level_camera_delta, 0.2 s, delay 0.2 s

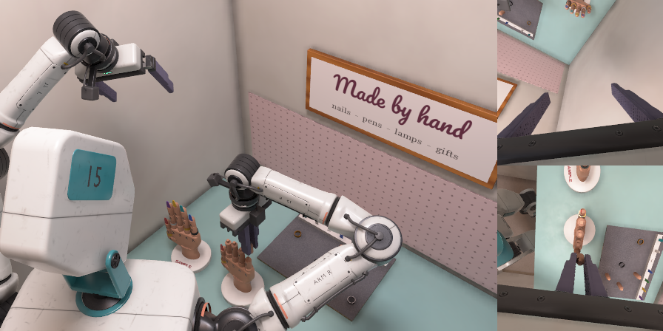R -50 903 679, 0 100 0, 66 0 75, 16. L -280 551 862, 15 82 55, -99 15 4, 128. Base. Camera 1930, -4 68 73, 100 6 0

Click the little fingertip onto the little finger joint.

R493517497500500500484 L500500500 B500500500
